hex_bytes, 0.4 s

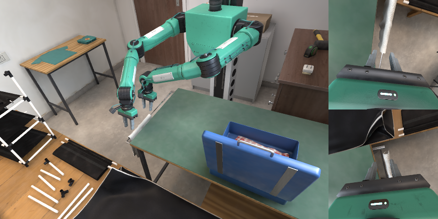R -297 801 810, -10 98 -19, -83 2 56, 39. L -200 801 965, -15 99 -7, -86 -10 50, 38. Base. Camera 1610, -7 65 76, 99 11 0

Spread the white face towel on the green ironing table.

8047EA7FF7F97FF7FFA5B7FF7EC7F9800800800A727F87EA7C7
